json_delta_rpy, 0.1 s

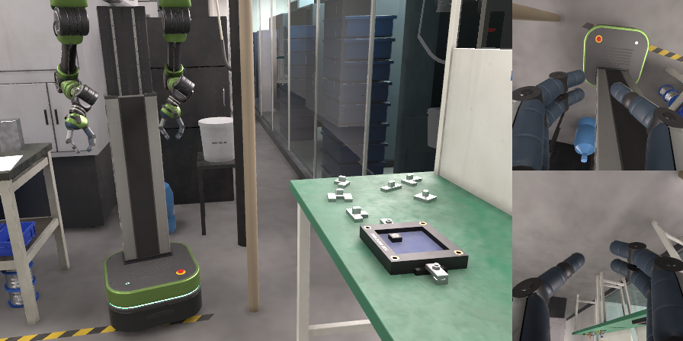R 256 -243 127, 36 12 -93, -32 95 0, 28, tips 0 -23 146, 12 22 146, -12 22 146. L 177 145 127, 0 0 -100, 0 -100 0, 28, tips 0 23 145, 12 -22 147, -12 -22 147. Base. Camera 2135 -196 549, -89 34 -29, 36 93 -2

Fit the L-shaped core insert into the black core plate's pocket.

{"right": {"grip": 0.23}, "left": {"grip": 0.23}, "base": {"forward": 25.9, "left": -11.3, "turn_left": 1.6}}
